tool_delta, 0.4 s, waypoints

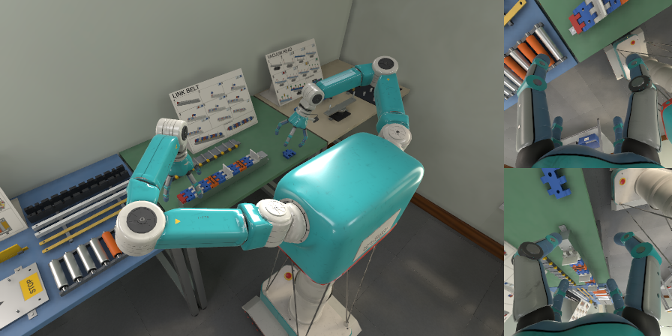R 175 774 978, -34 93 -11, -32 -23 -92, 95, tips 0 -55 123, 55 0 123, 0 54 124, -55 0 123. L -207 700 636, 0 100 0, 59 0 81, 126, tips 0 73 123, 73 0 123, 0 -73 123, -73 0 123. Base. Camera 951, 2 70 72, 100 -2 0

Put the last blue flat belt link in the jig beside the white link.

R487462495516494546501t500500500i500500500m500500500r500500499 L500500500 B500500500
